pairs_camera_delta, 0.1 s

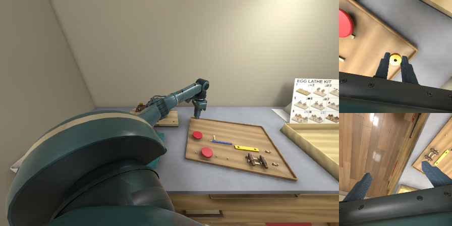R 430 92 154, 0 82 57, -54 -48 69, 110. L 177 18 738, -1 83 56, -17 -56 81, 25. Base. Head 57 34. Camera 497, 0 -83 -56

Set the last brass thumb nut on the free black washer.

R: position x=+0 y=+0 z=+0 | L: position x=+0 y=-5 z=-3 grip=-24 | base forward=+0 left=+0 turn_left=+0.0
